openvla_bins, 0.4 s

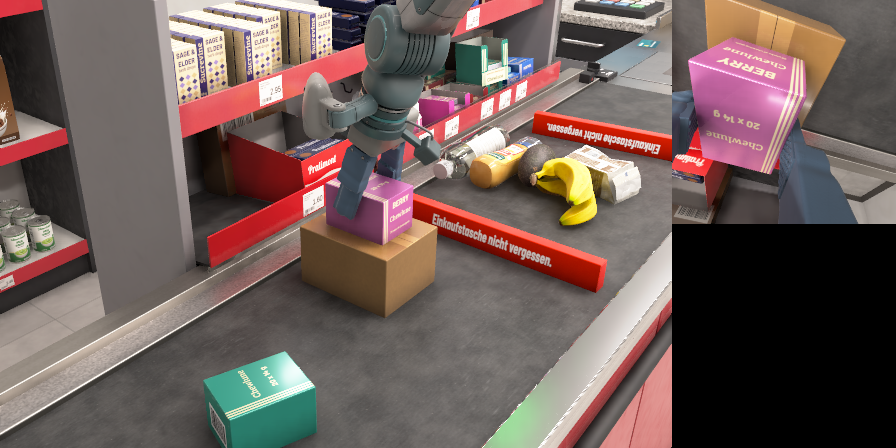R 16 -26 1001, -25 72 64, -64 38 -67, 76. Camera 580, -1 -88 -47

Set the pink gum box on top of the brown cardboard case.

128 129 128 127 128 128 255
